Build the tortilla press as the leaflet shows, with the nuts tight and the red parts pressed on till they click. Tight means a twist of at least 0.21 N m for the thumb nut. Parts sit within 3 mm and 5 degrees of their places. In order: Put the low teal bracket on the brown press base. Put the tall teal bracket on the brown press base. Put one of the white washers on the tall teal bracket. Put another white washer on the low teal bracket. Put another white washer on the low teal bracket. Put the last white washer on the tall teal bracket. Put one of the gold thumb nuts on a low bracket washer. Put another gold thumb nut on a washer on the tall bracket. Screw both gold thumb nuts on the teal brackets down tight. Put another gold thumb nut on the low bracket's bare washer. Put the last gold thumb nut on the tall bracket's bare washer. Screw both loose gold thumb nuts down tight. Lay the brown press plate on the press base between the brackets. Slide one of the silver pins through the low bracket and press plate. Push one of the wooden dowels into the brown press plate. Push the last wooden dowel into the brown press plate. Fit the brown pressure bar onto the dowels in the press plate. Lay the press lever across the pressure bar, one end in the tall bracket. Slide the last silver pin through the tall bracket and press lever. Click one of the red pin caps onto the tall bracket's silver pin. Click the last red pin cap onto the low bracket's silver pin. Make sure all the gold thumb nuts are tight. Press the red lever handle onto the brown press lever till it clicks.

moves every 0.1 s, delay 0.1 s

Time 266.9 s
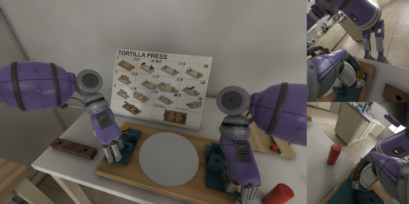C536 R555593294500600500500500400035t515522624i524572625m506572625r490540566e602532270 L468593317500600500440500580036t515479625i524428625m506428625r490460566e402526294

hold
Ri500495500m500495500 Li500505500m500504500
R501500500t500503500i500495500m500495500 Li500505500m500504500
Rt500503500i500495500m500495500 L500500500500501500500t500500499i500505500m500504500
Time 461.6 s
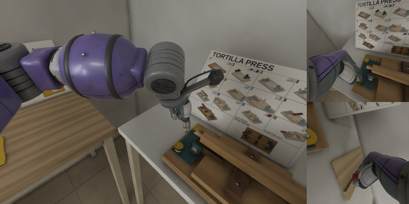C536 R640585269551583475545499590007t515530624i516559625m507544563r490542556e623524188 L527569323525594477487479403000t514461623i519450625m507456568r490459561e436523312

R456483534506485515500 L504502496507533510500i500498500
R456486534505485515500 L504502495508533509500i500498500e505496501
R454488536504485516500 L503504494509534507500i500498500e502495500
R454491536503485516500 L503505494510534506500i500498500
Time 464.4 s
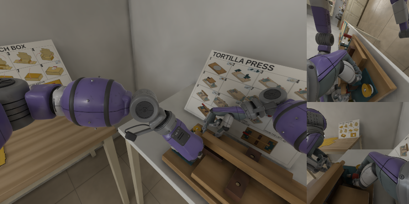C536 R552592336449574456431495572007t515530624i516559625m507544563r490542556e596555268 L531591315536587535431500572000t514461623i519450625m507456568r490459561e427539308

R499499498 L502501502
L502500501
R499500499 L501500501
R498500498
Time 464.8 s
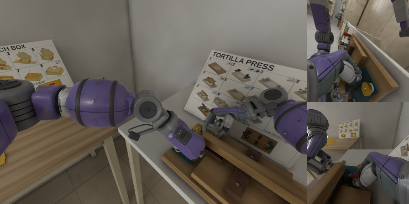C536 R552592335449574456431495572007t515530624i516559625m507544563r490542556e597556267 L532592316536587535431500572000t514461623i519450625m507456568r490459561e428540309

R497500497
R497500497
R498500498
R498500498
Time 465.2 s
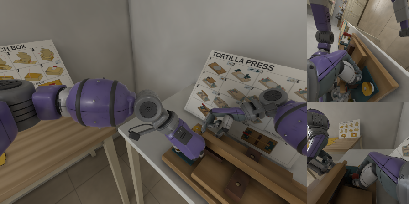C536 R550592334449574456431495572007t515530624i516559625m507544563r490542556e598556266 L532592316536587535431500572000t514461623i519450625m507456568r490459561e428540309

R498501498
Li500498500
R499500499
hold
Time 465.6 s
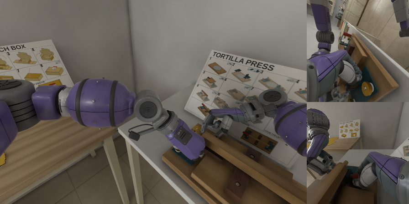C536 R550592333449574456431495572006t515530624i516559625m507544563r490542556e598556266 L532592316536587535431500572000t515461623i519450625m507456568r490459561e428540309

R500500499 L501500500
hold
hold
hold
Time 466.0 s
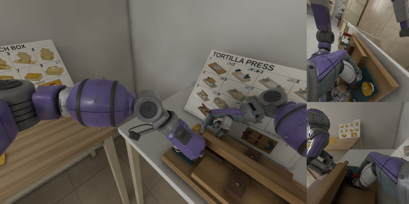C536 R550592333449574456431495572006t515530624i516559625m507544563r490542556e599556265 L533592316536587535431500572000t515462623i519450625m507456568r490459561e428540309

R499500499
R498500498
R498500497
R498500497501499500500
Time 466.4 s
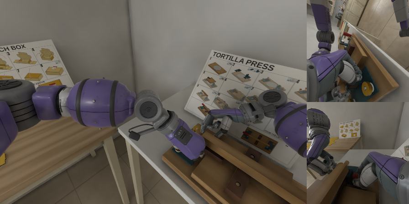C536 R549592332449574456431495572006t515531624i516559625m507544563r490542556e599557265 L533592316536587535431500572000t515462623i519450625m507456568r490459561e428540309

hold
R500500500500500500500
hold
hold
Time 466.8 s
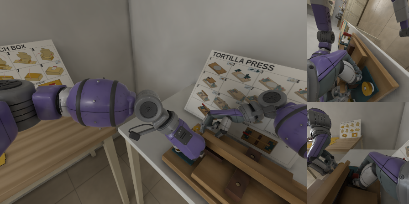C536 R549592332449574456430495572006t515531624i516559625m507544563r490542556e599557265 L533592316536587535431500572000t515462623i519450625m507456568r490459561e428540309

Rt501508498i501493498
Rt501500500i500499500
Rt500499500i500501500
Rt500498500i500501500
Rt500498500i500502500
